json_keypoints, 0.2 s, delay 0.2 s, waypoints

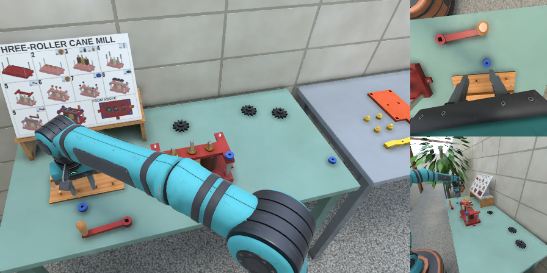R 731 222 113, 0 -1 -100, 29 96 -1, 46. Camera 127 289 869, 51 -47 -72, -65 -76 4
{"arm": {"points": [731.3, 222.6, 232.7, 721.7, 190.6, 112.9, 740.7, 253.4, 112.6]}}

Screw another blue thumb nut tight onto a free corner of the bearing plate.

{"arm": {"points": [741.8, 246.7, 166.7, 736.6, 214.7, 46.7, 747.1, 279.4, 46.8]}}
